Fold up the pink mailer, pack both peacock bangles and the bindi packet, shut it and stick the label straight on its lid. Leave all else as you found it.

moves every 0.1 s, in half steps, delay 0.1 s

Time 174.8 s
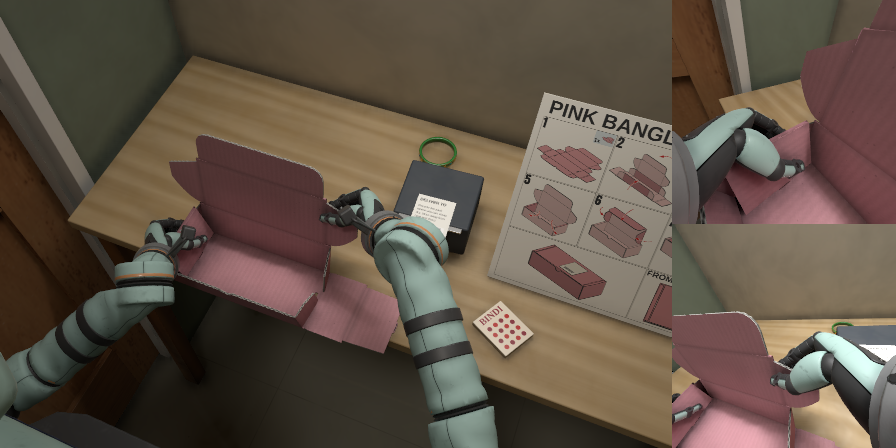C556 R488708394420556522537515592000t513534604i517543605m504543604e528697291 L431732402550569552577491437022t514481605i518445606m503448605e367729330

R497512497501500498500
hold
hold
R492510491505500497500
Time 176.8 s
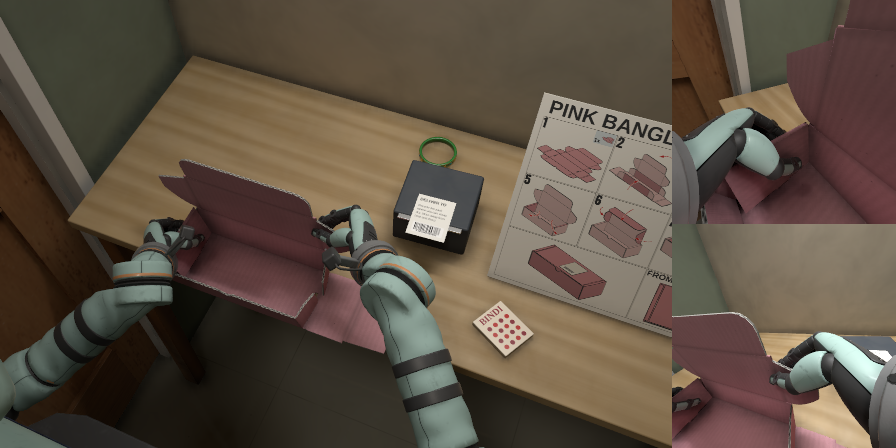C556 R485707387425557533537495593000t514534604i518543605m504543604e526704282 L430731402550569552577491437015t513477604i517448605m504449604e367729330

Lt503472488i499517493m500509496
hold
hold
hold
L496502499t502476491i500514495m500507497e491500508
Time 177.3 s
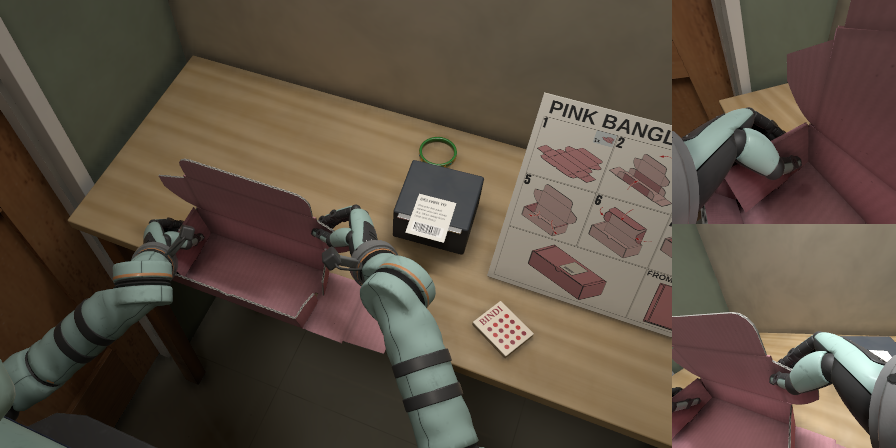C556 R485707387425557533537495593000t514534604i518543605m504543604e526704282 L430731402550569552577491437014t513476604i517448605m503450604e367729330

L496506499t501483495i500510497m500505498e489500507
Lt500487496i500507498m500504498e495502503
Lt499490497i500505498m501503499
L497504501t498492498i500503499m501502499
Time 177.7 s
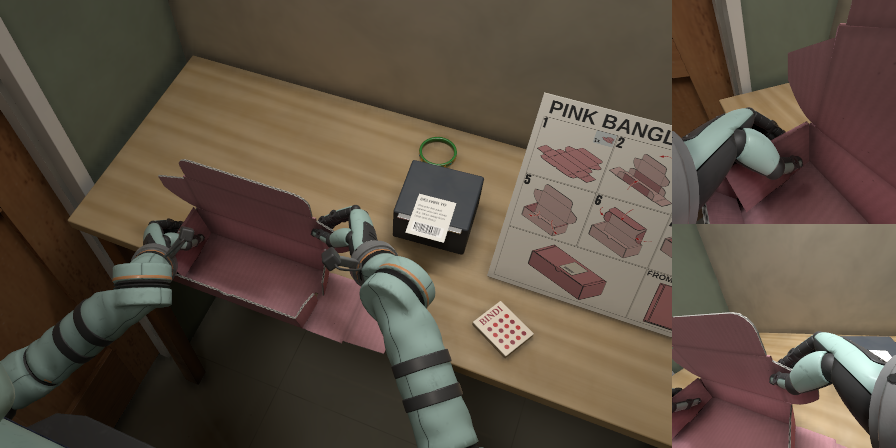C556 R485707387425557533537495593000t514534604i518543605m504543604e526704282 L430732402550569552577492437015t515477604i517448605m503450604e366729331

Lt497494499m500501500
R497498501500500500500 Lt497495499i500502500
hold
Li500501500
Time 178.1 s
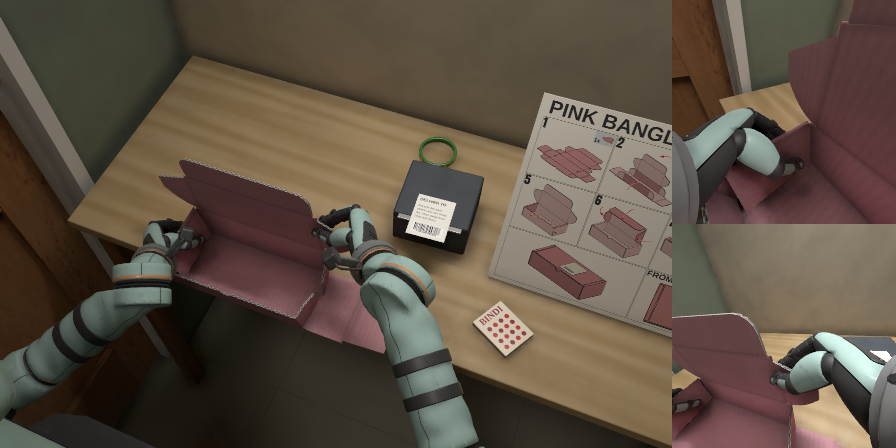C556 R485707387425556533537495593000t514534604i518543605m504543604e526704282 L430732402551569552577491437017t515478605i517448605m503450604e366729331

hold
hold
R498498499
hold
hold
hold
R498498499 Lt496494498
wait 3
Rt503524488i499484492m501492497 Lt496494499
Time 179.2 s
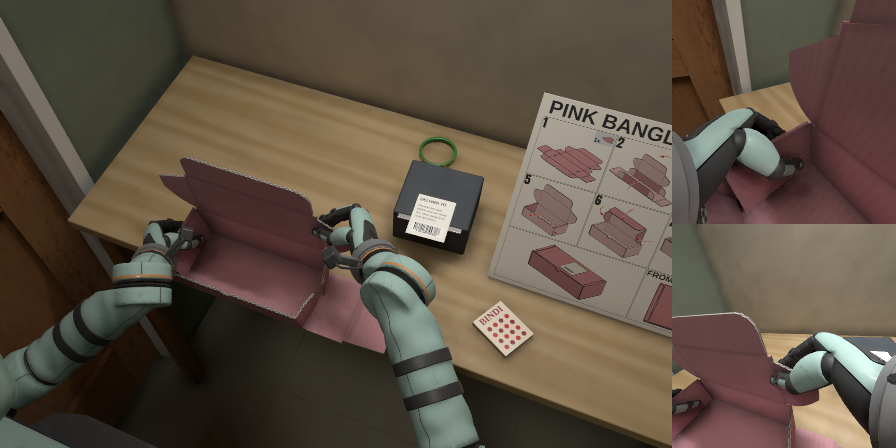C556 R485707387425557533537495593000t514534604i517543605m504543604e526704282 L430732402551569552577491437017t514479604i517447605m503450604e366729331

Rt501511496i499493497m500497499 Lt496495499
Rt500499500i501500500m499500500
Rt500499500i501501500m499501499 Lt497496499m500500499
Rt500499500i500502500m500502500 Li501500500
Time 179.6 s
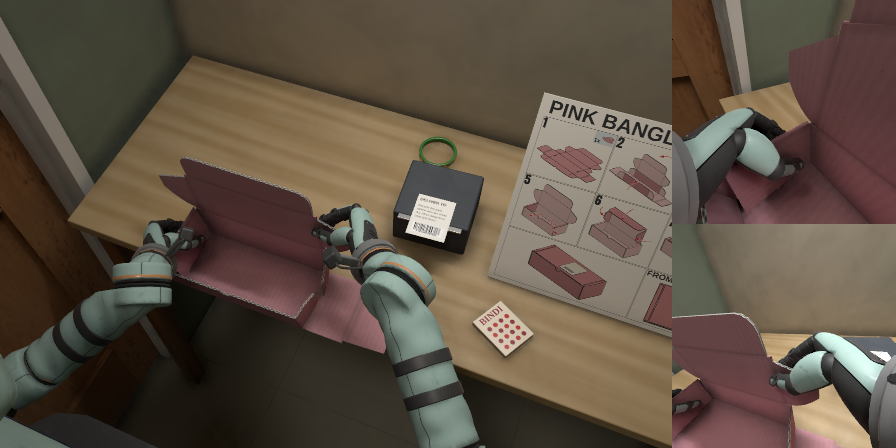C556 R485707387425557533537495593000t513532605i518544605m503544605e526704282 L430732402551569552577491437017t514479604i517447605m503450604e366729331

Rt500499500i500502500m500502500
Rt500496500i500505500m500504500
Rt500490500i500511500m500510500 Lm500500501
Rt499485500i500515500m500513500
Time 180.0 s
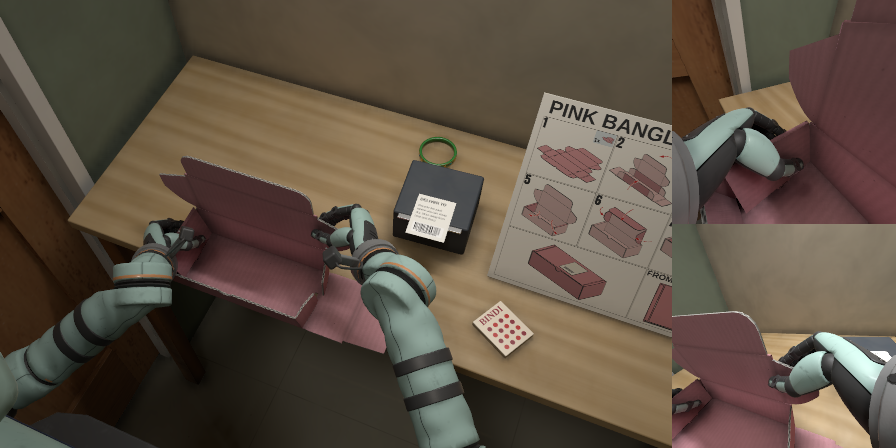C556 R485707387425557533537495593010t513528605i518550605m503550605e526704282 L430732402551569552577491437018t514479604i518447605m503449604e366729331

Rt499483500i500518500m500517501
Rt500482500i500518500m500515501 Lt497496500
Rt500482500i500518500m500517501
Rt500481500i500518500m500520500
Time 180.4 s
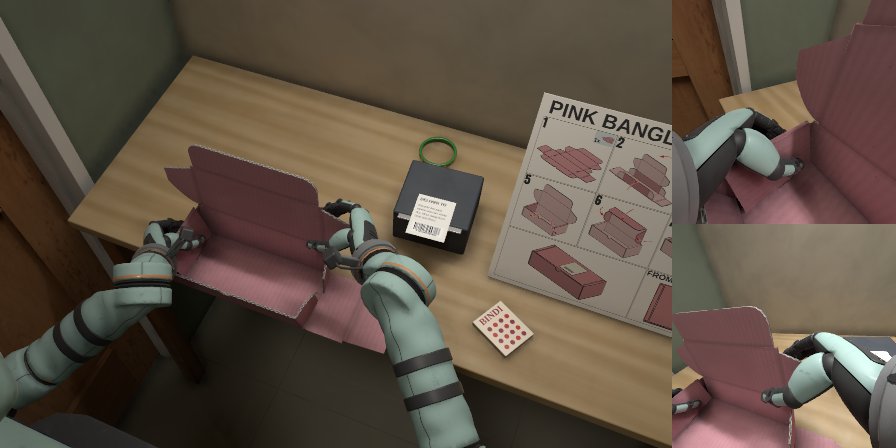C556 R485707387425556533537495593047t513509605i518570606m503567606e526704282 L430732402551569552577491437019t514479605i518447605m503449605e366729331

Rt500484499i500514499m500520499
Rt500489498i500509498
Ri500505498
Ri500503499
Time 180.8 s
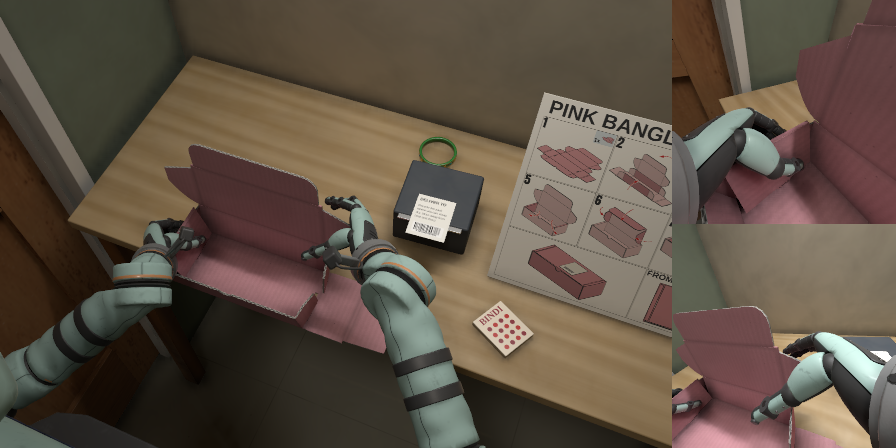C556 R485707387425556533537495593081t513491604i518587605m503588605e526704282 L430732402551569552577491437019t514479605i518447605m503449605e366729331

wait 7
R498496499
R506488496498500499500
R518478489496500499500
R525468487
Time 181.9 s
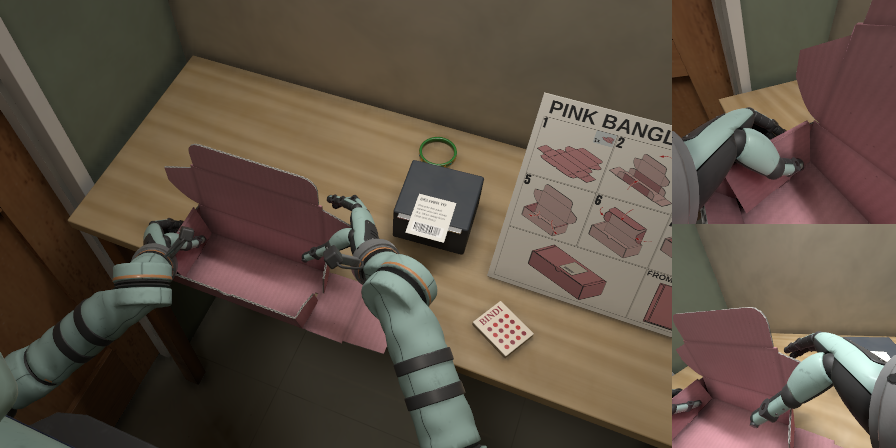C556 R486706387425557533537496593081t512490603i518589604m503589605e527703281 L430732402551569552577491437019t514479605i518447605m503449605e366729331

R528462486498500499500
R527456471497500497500
R521456450494500492500
R498474432490500486500
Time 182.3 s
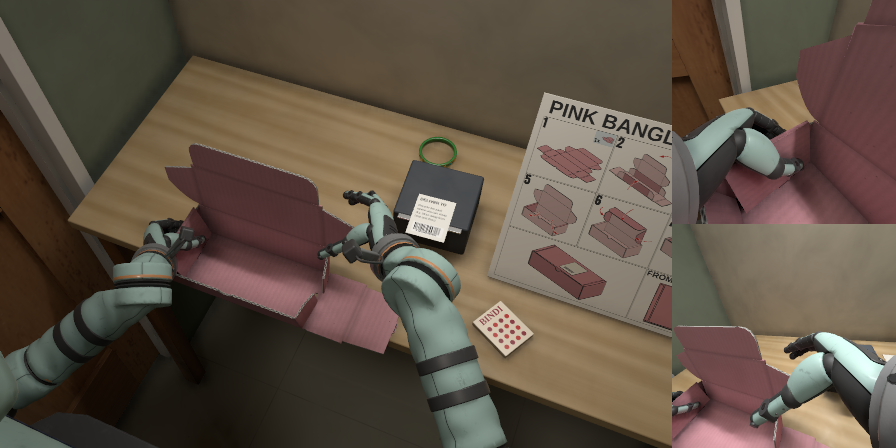C556 R492699383426559532537497593081t512490603i518589604m503589605e533696278 L430732402551569552577491437019t514479605i518447605m503449605e366729331

R470500420487500481500
R460514438482496477500
R460516463477492475500
R463516485474492477500e507474547
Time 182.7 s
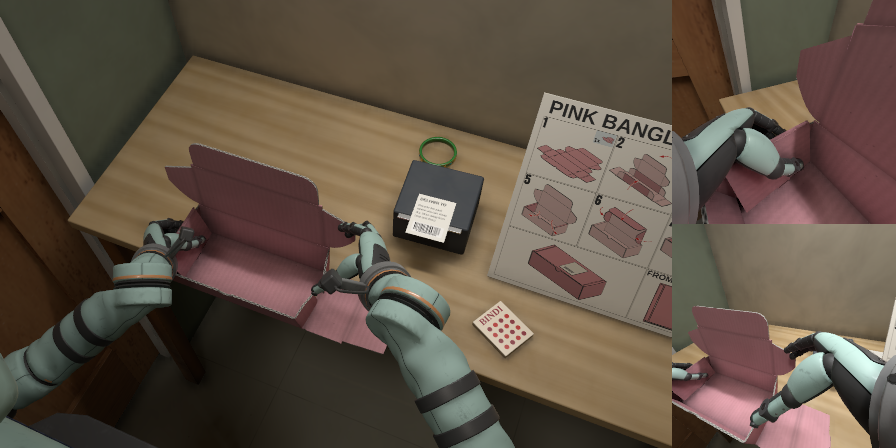C556 R489698368434571526537501593081t513490603i518589604m503589605e538688270 L430732402550569552577491437019t514479605i518446605m503449605e366729331

R465516499473492478500
R465514503473492478500
R466512506474490477500
R466514506474490477500
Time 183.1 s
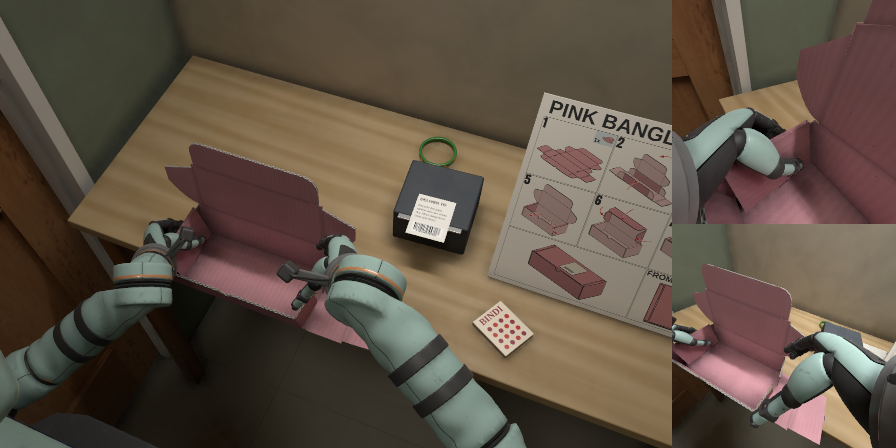C556 R482702366447584507533513594081t513490603i518589604m503589605e539682282 L430732402550569552577491437019t514479605i518446605m503449605e366729331

R466514506473492478500
R465516505473492478500
R460522508474492477500
R449538513480494483500
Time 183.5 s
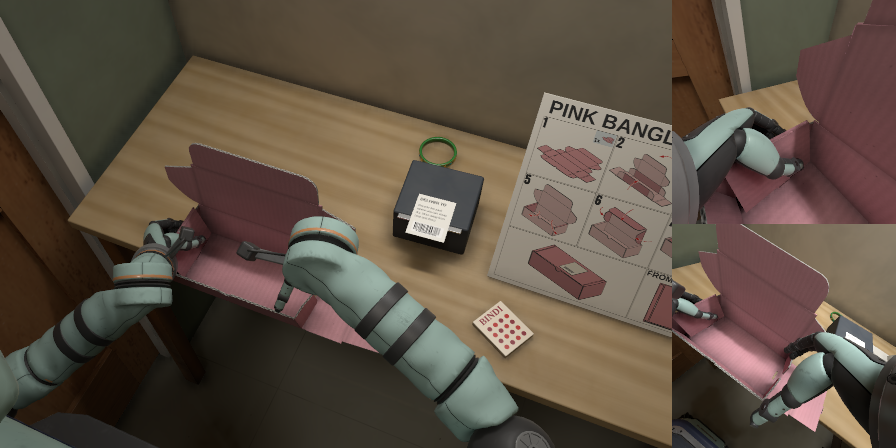C556 R475707366462591485530527592081t513490603i518589604m503589605e536676298 L430732402550569552577491437019t514479605i518446605m503449605e366729331

R444558515489496490500
R460576512496498494500e460554525
R481588506e470566496
R496570507e481552487
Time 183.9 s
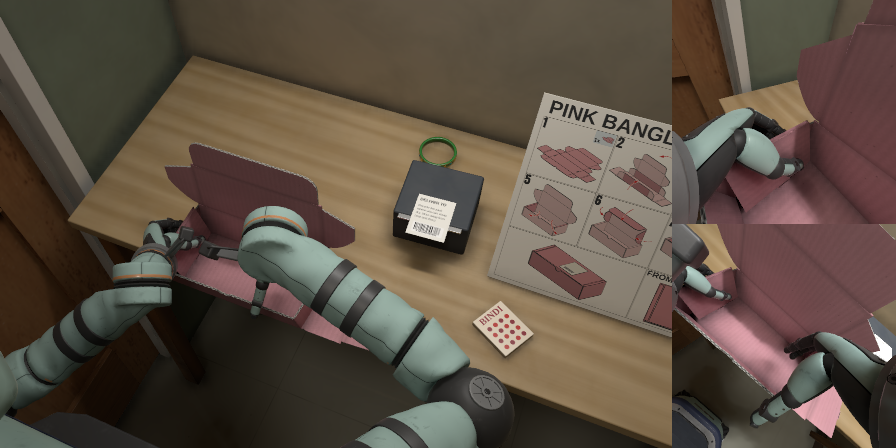C556 R466720369472592474530534589081t513489603i518589604m503589605e527681310 L430732402551569552577491437019t514479605i518446605m503449605e366729331

R502540507
R503522505
R499516502500500500500
R498512499
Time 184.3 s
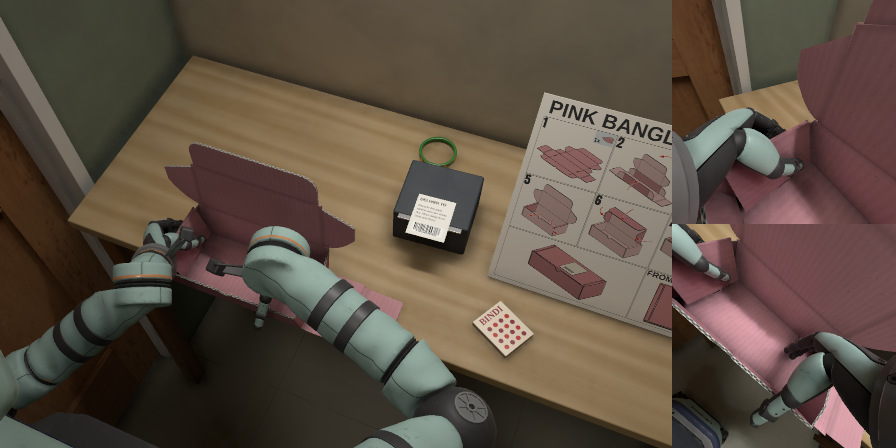C556 R466731371472593475530533590081t513489603i518589604m504587605e524689308 L430732402550569552577491437019t514479605i518446605m503449605e366729331

Rm500503501
Rm500504501
Rm500505501
Rm500506501
Rm500507501
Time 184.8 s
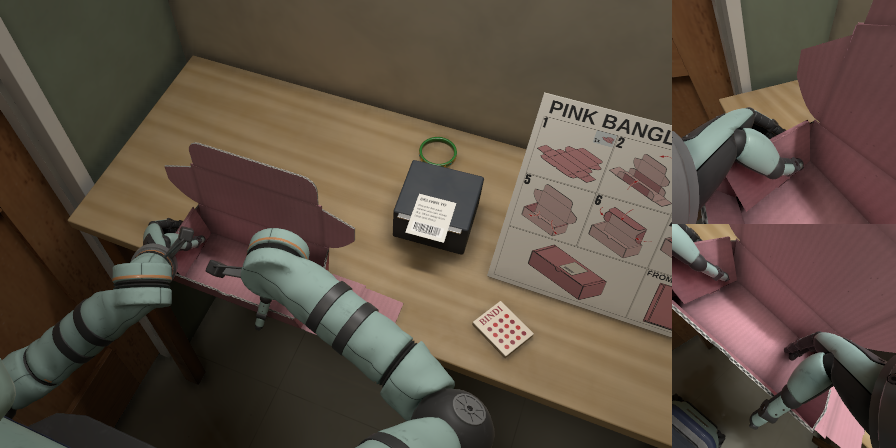C556 R466732371473593476530532590081t513488603i518589604m504586605e524689308 L430732402551569552577491437019t514479605i518446605m503448605e366729331

Rt500502500
Rt500502501m499508501
hold
Rt500500501m499510500
hold
Rt500505501m500510499
Rt497508501
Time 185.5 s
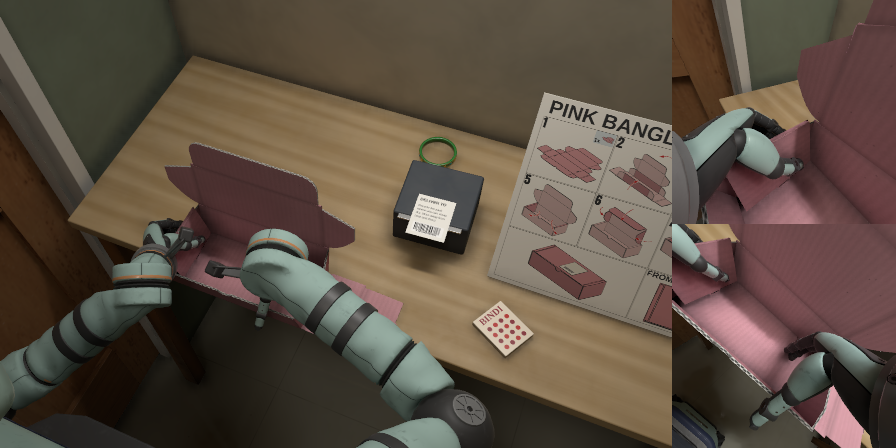C556 R466731371473593476530531590081t512487602i518589604m503587606e524689308 L430732402551569552577491437019t514479605i518446605m503448605e366729331

Rt494509502
Rt492510502
Rt491510502
Rt491509501
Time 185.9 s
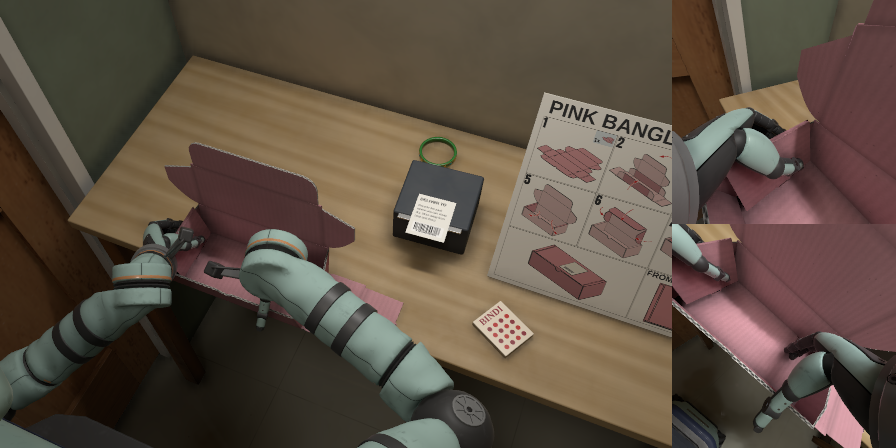C556 R465731371473593476530532590081t507489602i518589604m503589605e524689308 L430732402551569552577491437019t514479605i518446605m503448605e366729331

Rt494508501
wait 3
Rt497504500
Rt496504500
hold
Rm500508499
Rt499501500m500503500
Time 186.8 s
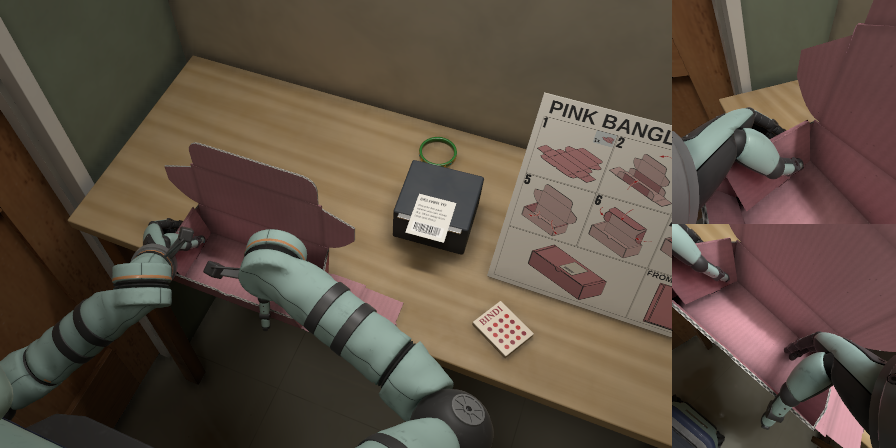C556 R465731371474594477531531590081t502493602i518589604m503588605e524689308 L430732402551569552577491437019t514479605i518446605m503448605e366729331

R501510498t501500500m500501500
R499496497t501499500i500501500
R497476497497500503500t500499500i500502500
R502444494504502499500t499498499i500503499
R508418488515504492500t504497500i500501499
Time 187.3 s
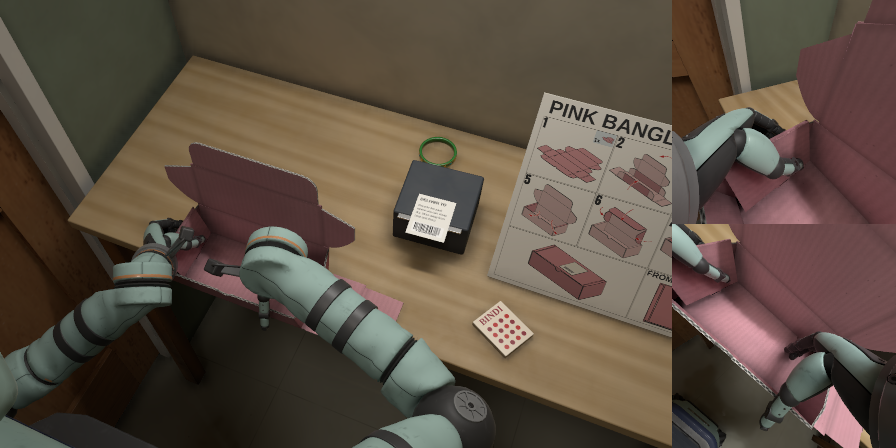C556 R465730371473593476530532590081t503492602i518590604m503589605e524688309 L430732402550569552577491437019t514479605i518446605m503448605e366729331

R513432485520508485500t505498501i500501500m500501500
R515462488519512481500t506499502i500499501
R515482492518516479500
R515490494518516477500t505500501i500498501
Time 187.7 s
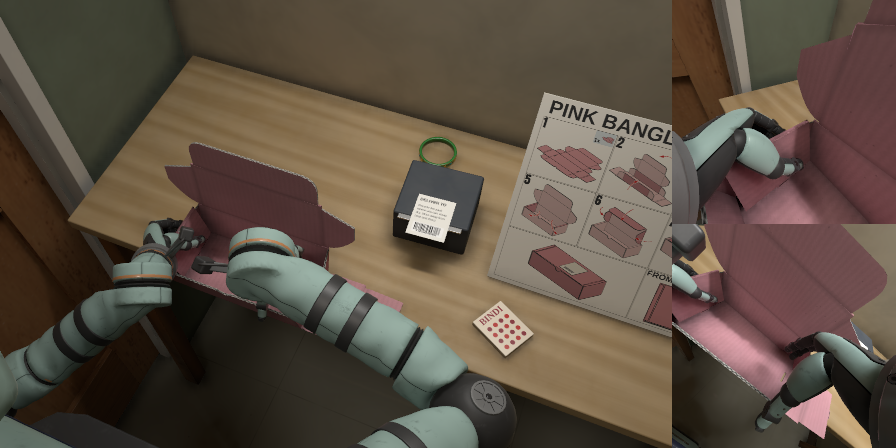C556 R469717369481598490538516591081t507489602i518591603m503589605e528680309 L430732402550569552577491437019t514479605i518446605m503448605e366729331

R515496494518516477500
R513500494518516477500
R512502496521514475500
R511506497523512476500
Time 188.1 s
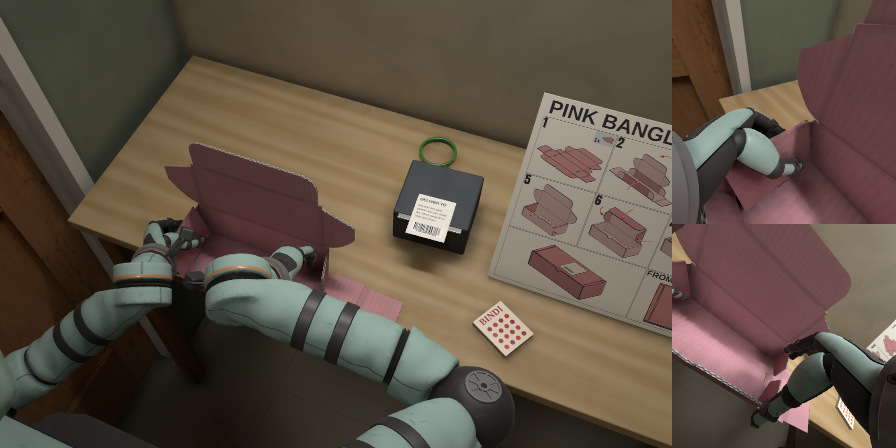C556 R473716368499600506551495586081t512489603i518589604m503590605e527679311 L430732402550569552577491437019t514479605i518446605m503448605e366729331

R507518498524508479500
R504528501524504479500
R501532503517502487500
R499528502
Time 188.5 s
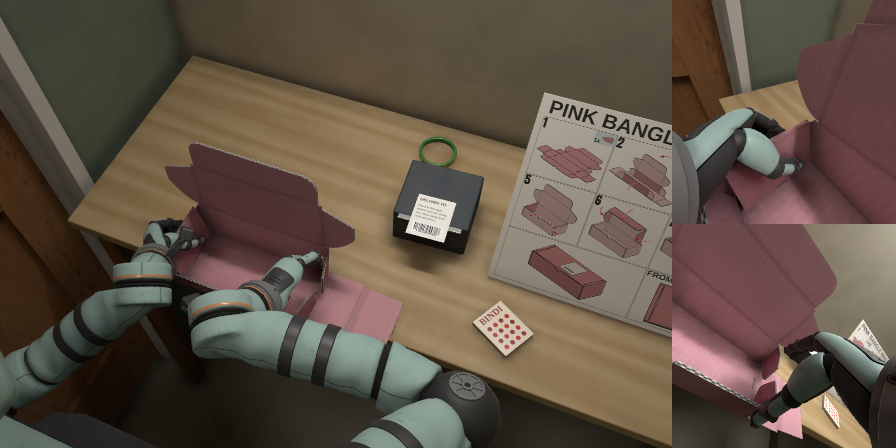C556 R476721369517595525553469579081t512489603i518589604m503590605e524686310 L430732402550569552577491437019t514479605i518446605m503448605e366729331

R500516500
R500504500501500498500
hold
Rt501501500
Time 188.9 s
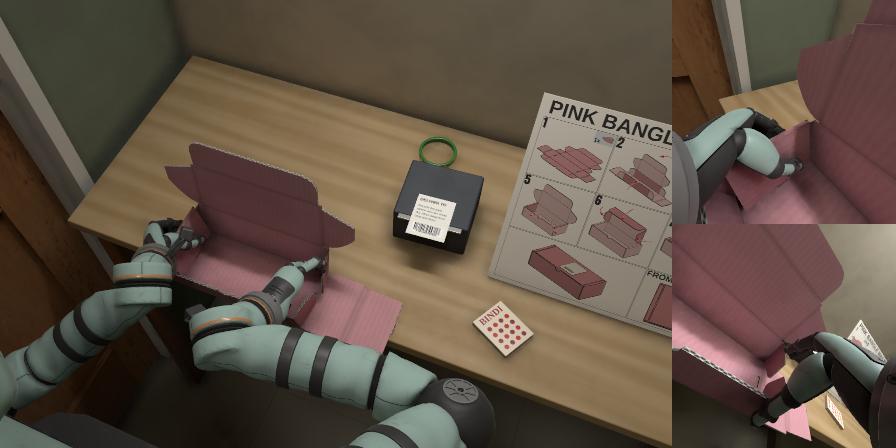C556 R476724370518595527553467578081t512489603i518589604m503590605e524687310 L430732402550569552577491437019t514479605i518446605m503448605e366729331

hold
R498502499
R498508499
R499510497
R499510497
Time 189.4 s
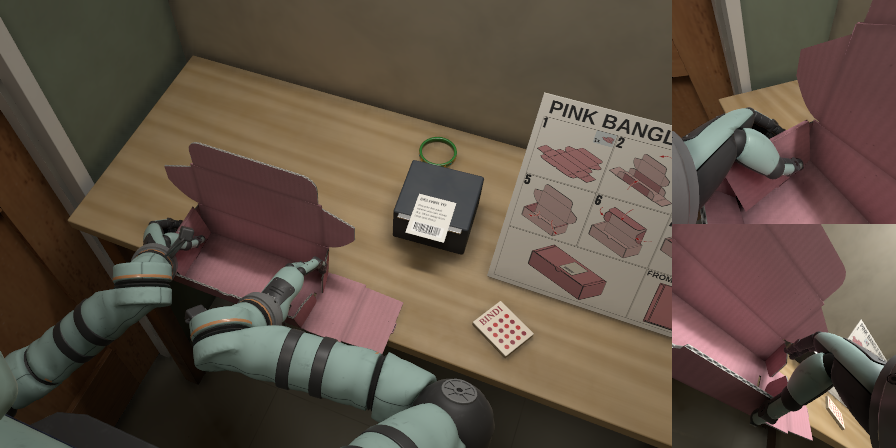C556 R476725370519594527553467578081t513490603i518589604m503590605e524687310 L430732402550569552577491437019t514479605i518446605m503448605e366729331

R498506499
R498502499
Rm501499500
hold
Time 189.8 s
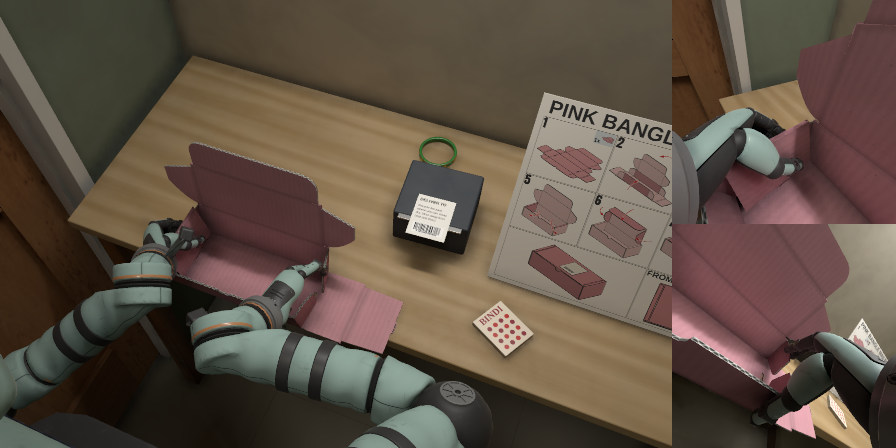C556 R476727370519594527553467578081t513490603i518589604m503591605e523688309 L430732402551569552577491437019t514479605i518446605m503448605e366729331

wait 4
Rm501498501
hold
Rm502498501
hold
hold
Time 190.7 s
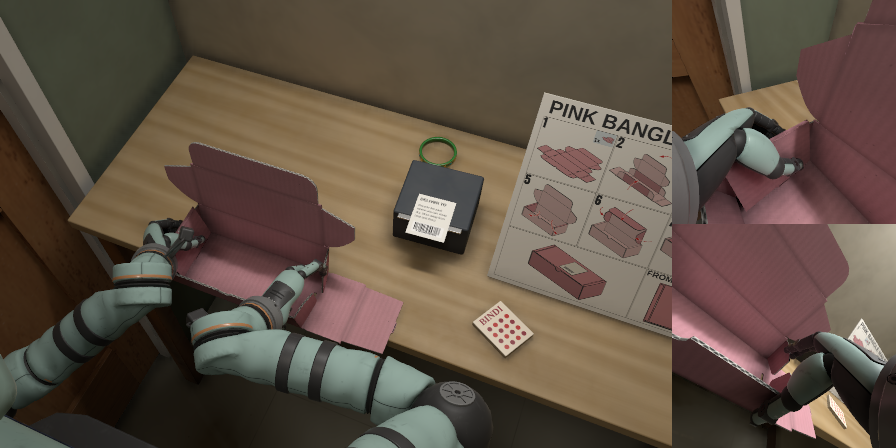C556 R476727370519594528553466578081t513490603i518589604m504590605e523688309 L430732402551569552577491437019t514479605i518446605m503448605e366729331

hold
hold
Rm500498501
hold
hold
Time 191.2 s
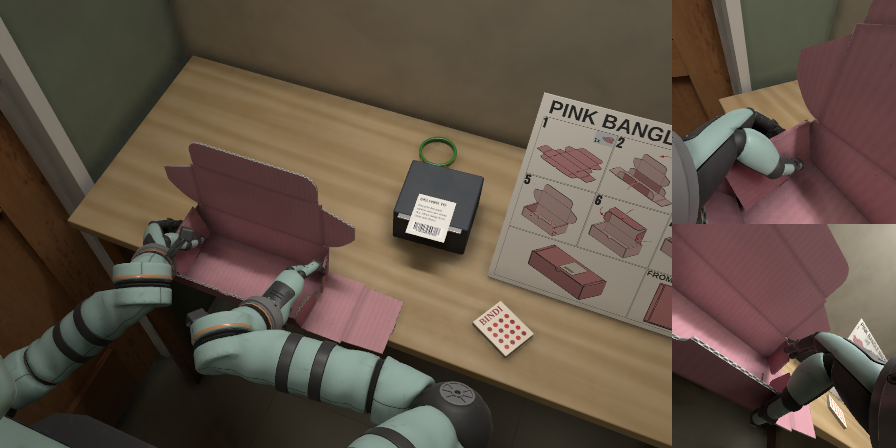C556 R476727370519594528553466578081t513490603i518589604m504590605e523688309 L430732402551569552577491437019t514479605i518446605m503448605e366729331

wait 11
Rm500497500
hold
hold
Rm500498501
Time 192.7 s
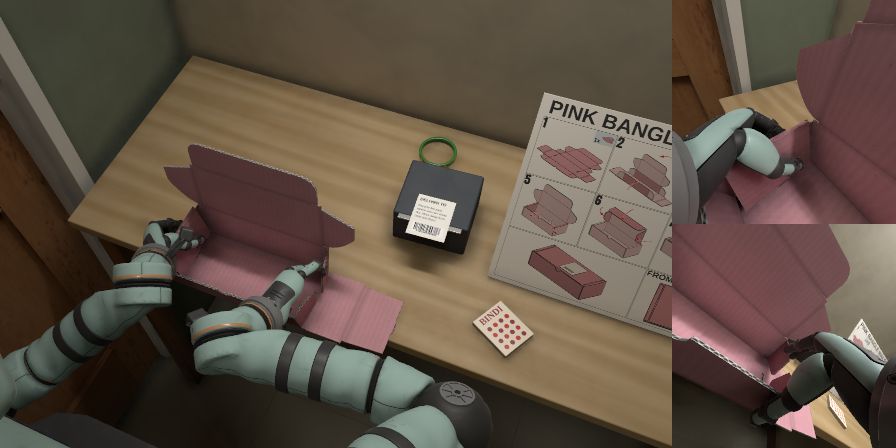C556 R476727370519594528553466578081t513490603i518589604m503589605e523688309 L430732402550569552577491437019t514479605i518446605m503448605e366729331

Rm500499501
hold
hold
hold
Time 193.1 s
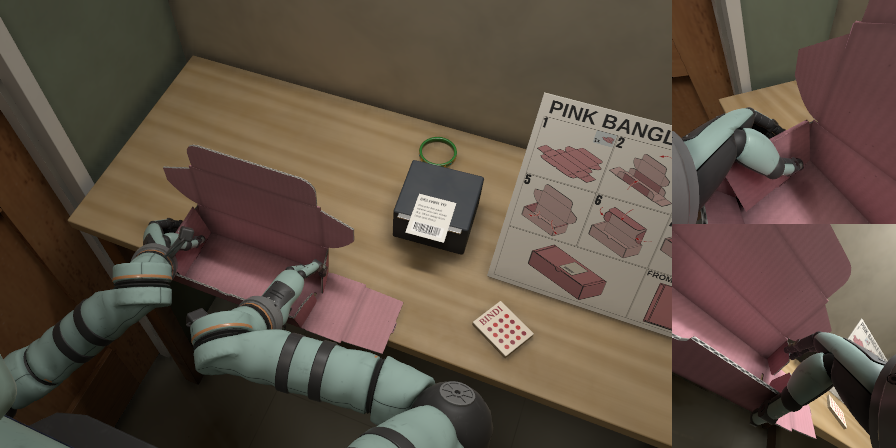C556 R476727370519594528553466578081t513490603i518589604m503589605e523688309 L430732402551569552577491437019t514479605i518446605m503448605e366729331

Rm501499501
hold
Rm501500501
hold
Rm501499500
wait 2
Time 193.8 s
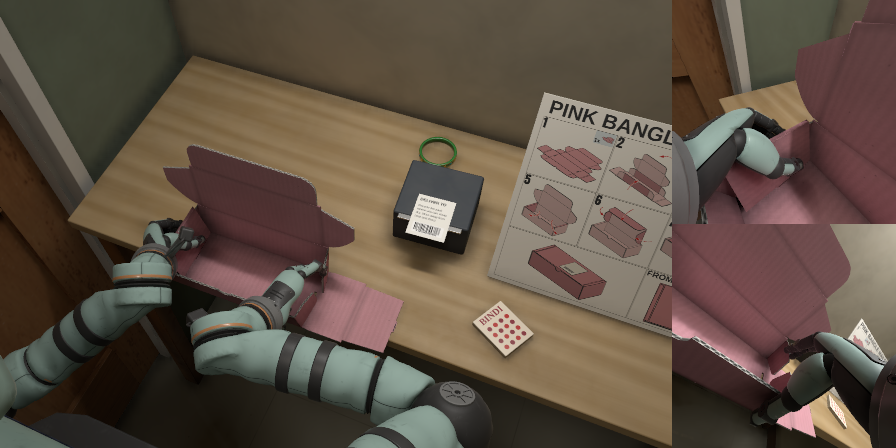C556 R476727370519594528553466578081t513490603i518589604m503590605e523688309 L430732402550569552577491437019t514479605i518446605m503448605e366729331

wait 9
Lt499497499i499502499
hold
hold
Rm501498500
hold
hold
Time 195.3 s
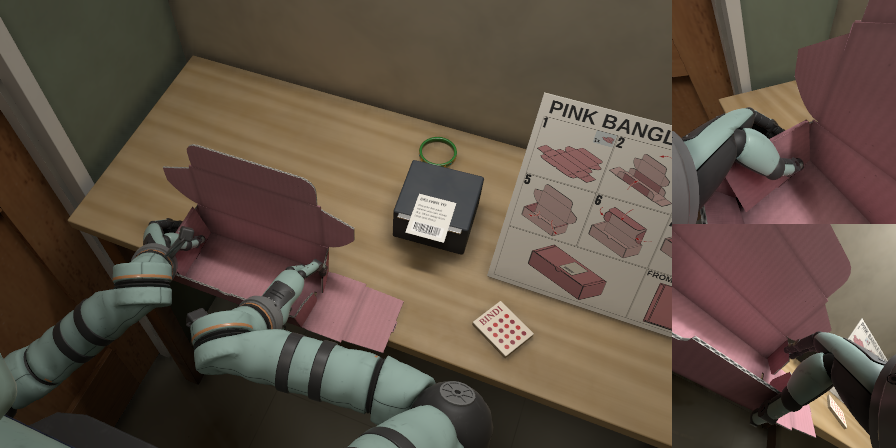C556 R476727370519594527553467578081t513490603i518589604m504590605e523688309 L430732402550569552577491437019t514479605i518446605m503448605e366729331

Rm500498501
hold
hold
hold
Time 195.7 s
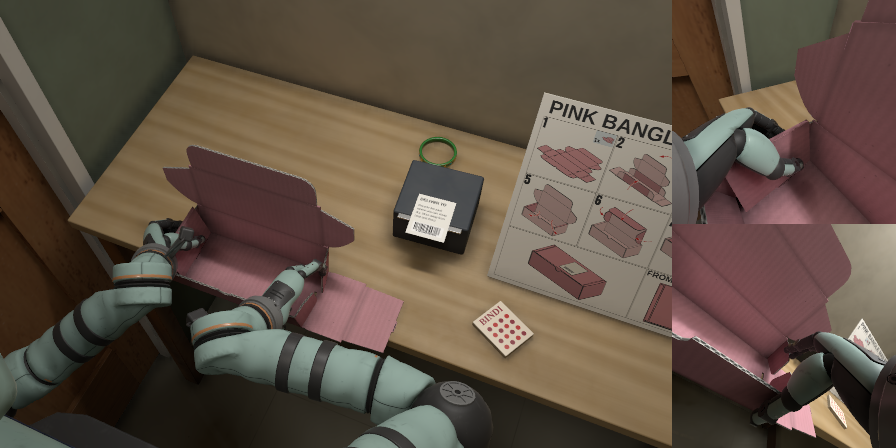C556 R476727370519594527553467578081t513490603i518589604m504590605e523688309 L430732402550569552577491437019t514479605i518446605m503448605e366729331

hold
hold
hold
hold
Rm500498501
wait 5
Lt497496499i500501500
hold
hold
hold
hold
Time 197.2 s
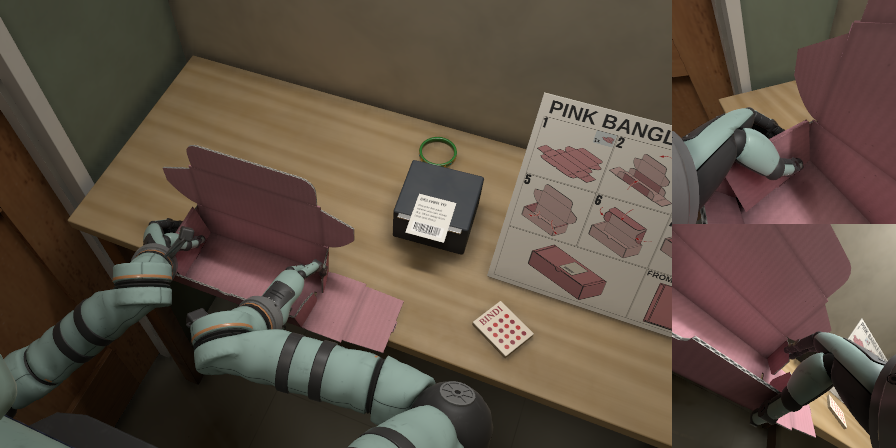C556 R476727370519594528553466578081t513490603i518589604m503590605e523688309 L430732402550569552577491437019t514479605i518446605m503448605e366729331

hold
hold
hold
Rm501498500
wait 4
Lt499498500i500501500
R498502499 Lt500499500i500501500m500501500
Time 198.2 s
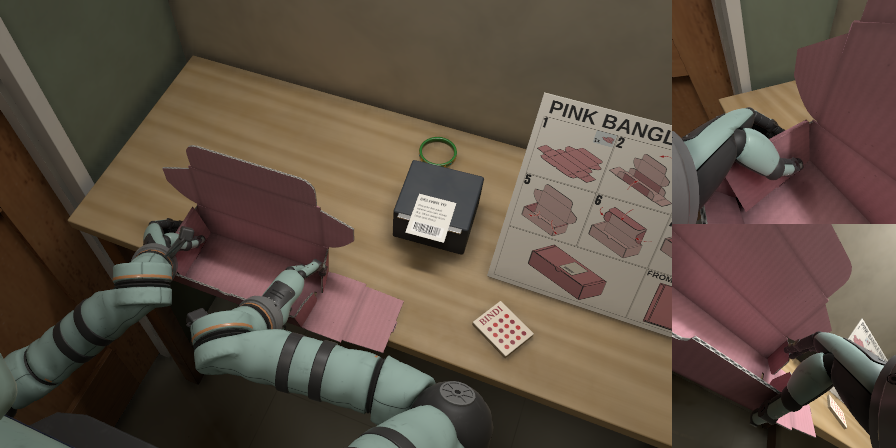C556 R476727370519594527553467578081t513490603i518589604m504589605e523688309 L430732402550569552577491437019t514479605i518446605m503448605e366729331

L497496501t500501500i500499500m500499500
Rm500498501 L496494501t500501500i500498500m500498500
R500502500 L496494501t499501500
R498500499497500503500m500498501
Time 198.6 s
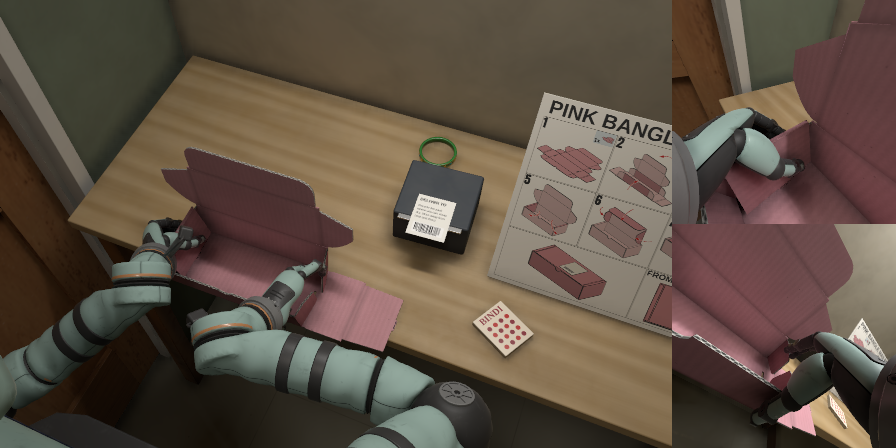C556 R476728370519594527553467578081t513490603i518589604m504590605e523688309 L430732402550569552577491437023t514481605i518444605m503447605e366729331

R495500496494502506500
R493498496489506507500 Lt499499499
R493498496487508508500
R494498498486510510500
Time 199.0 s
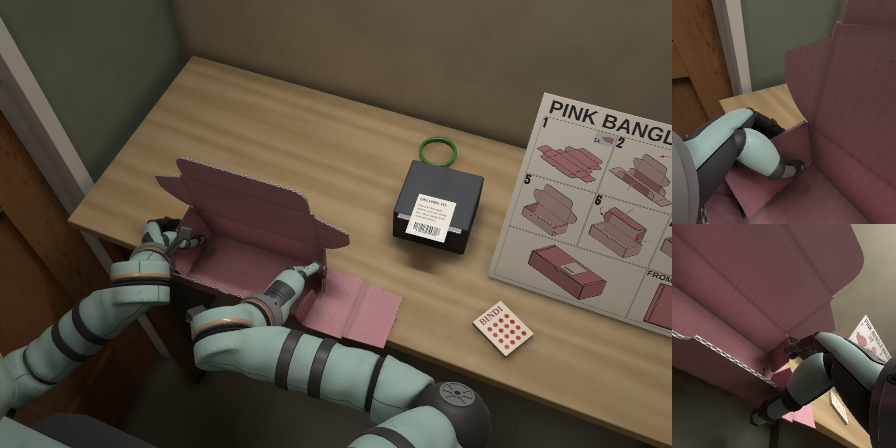C556 R475728369517596523556471578081t513490603i518589604m503589605e523689310 L430732402550569552577491437024t514482605i518444605m503446605e366729331

R494498498488510511500e493498508
R493500496488508511500 Lt499498500
R495500496486508510500m500497501
R494502498488508511500
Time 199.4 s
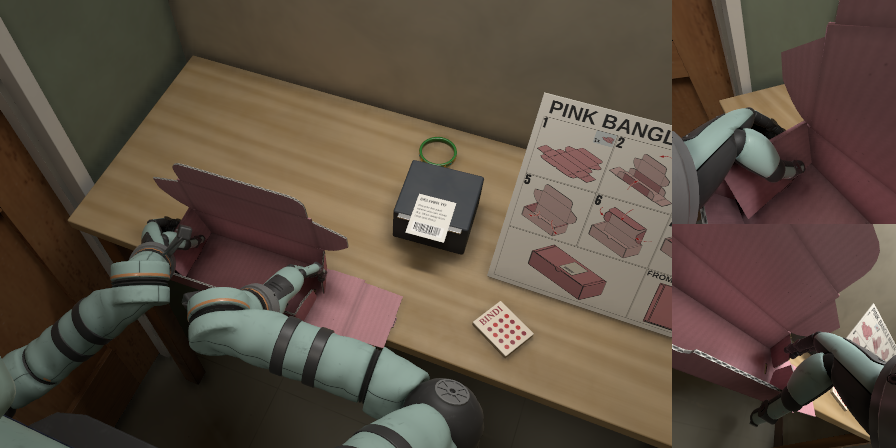C556 R474727369511598514563482576081t513490603i518589604m503591605e521689311 L430732402551569552577491437025t514482604i518444605m503446605e366729331

R496502499491506508500 Lt499497500
Rt500499500m501496501
Rm501495501
hold
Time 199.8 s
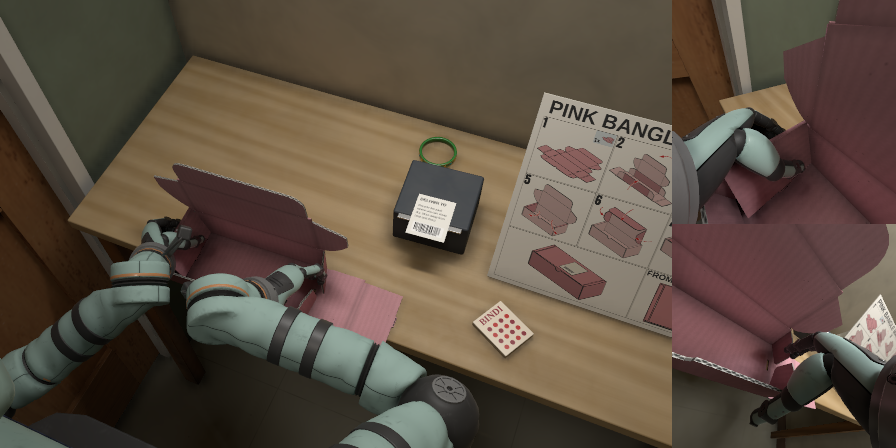C556 R474727368508599508567488574081t513490603i518589604m503590605e520689312 L430732402551569552577491437024t514481605i518444605m503446605e366729331

hold
Rm501498501 Lt499498499
Rm501500501 L498496499
Rm500502500 L499494497
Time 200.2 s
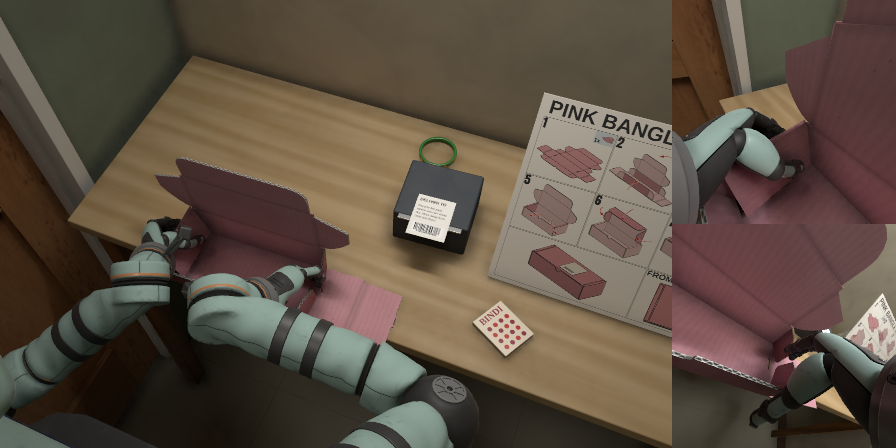C556 R474728368507599508567489574081t513489603i518589604m504587606e520689312 L430732402550569552577491437023t514481605i518443605m503446605e366729331

Rm500503499
hold
Lt500498500
hold
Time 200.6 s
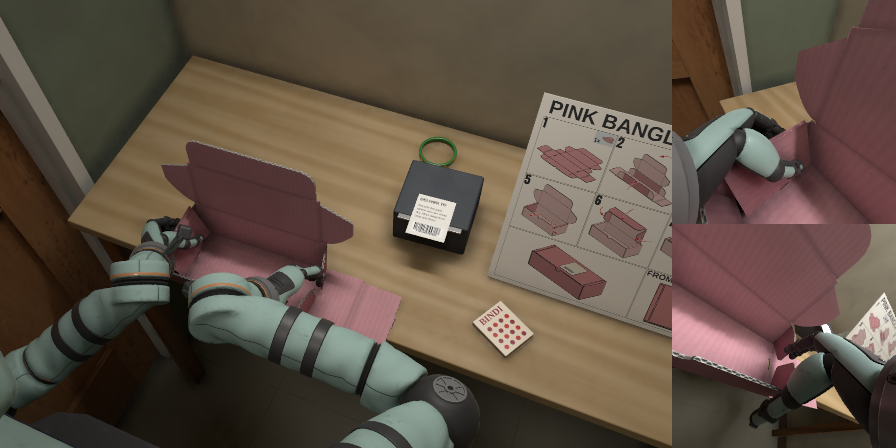C556 R474728368507600507567490574081t513489603i518589604m504590605e520689312 L430731402550569552577491437023t513481604i518443605m503446605e366729331

Rt499494498
Rt498488494
Rt498487493 Lt500499500i500501499
Rt499491495
hold
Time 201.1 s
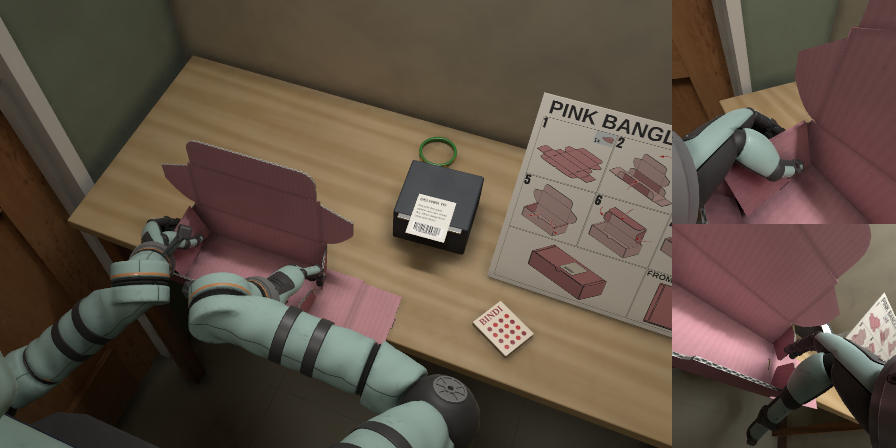C556 R474728368507600507567490574081t511477597i518589604m504590605e520689312 L430731402550569552577491437023t513481604i518443605m503446605e366729331

hold
Li500501500
hold
Lm500501499
hold
Li500501500
Lt501499500
Lm500501500
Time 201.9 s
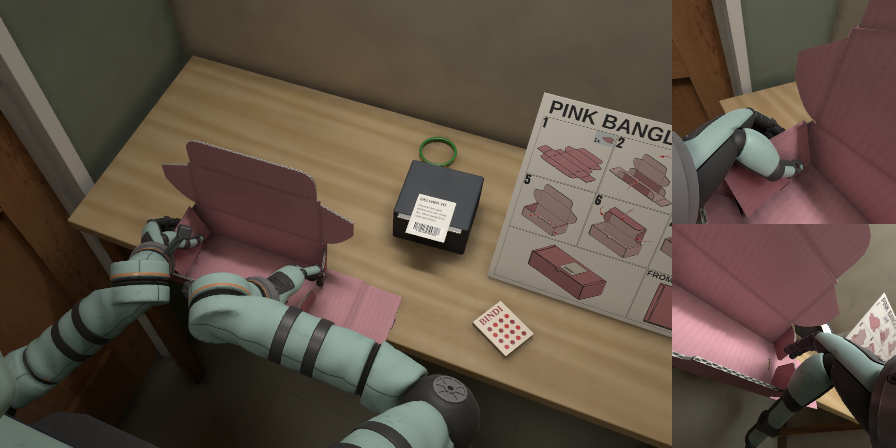C556 R474728368507600507567490574081t511475596i518589604m504590605e520689312 L430731402551569552577491437023t513481605i518443605m503446604e366729331

Ri501509496m500511497
hold
Ri501508496m500510498 Lt500498500
Ri501506496m500506499
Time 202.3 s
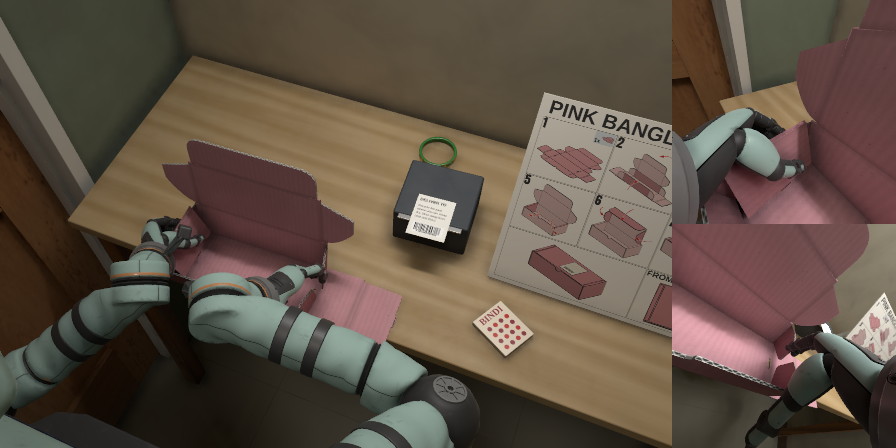C556 R474728368507600507567490574081t511475596i518596601m504598603e520689312 L430731402551569552577491437024t514481605i518443605m503446605e366729331

Rm500505499 Li500501500
hold
Lt499498499
hold
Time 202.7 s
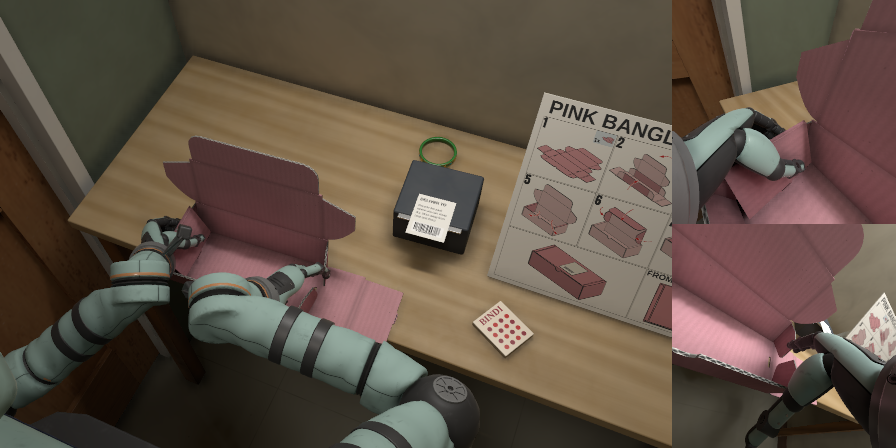C556 R474728368507600507567490574081t511475596i519598600m504604602e520689312 L430731402550569552577491437024t514481605i518443605m503446605e366729331

Li500501500
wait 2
R499484497
R499472497
R498468499 Lm501501500
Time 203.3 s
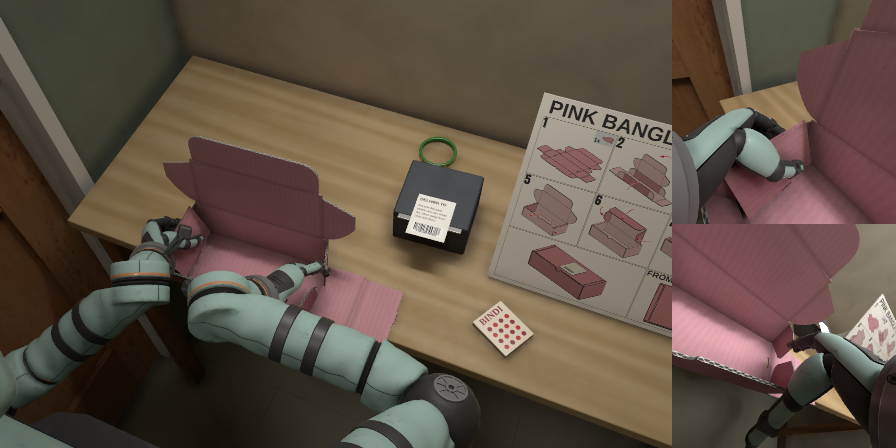C556 R474726368507600507567490574081t511475596i519599600m504605601e520689312 L430731402550569552577491437024t514481604i518443605m503446605e366729331

R502470501501500498500 Li500502500
R509480510506496496500 Lt499497500
R516494520508490494500 Lm500501500
R517506525
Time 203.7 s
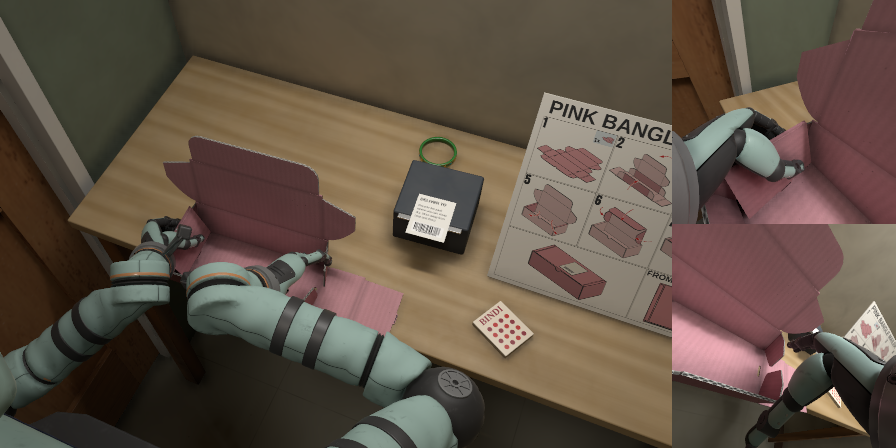C556 R475721370509599510565487575081t511475596i519599600m504605601e521686313 L429731402551569552577491437023t514481604i518444606m504446605e366729331

R513508523503496499500
R508504515 Lm499500500
hold
hold
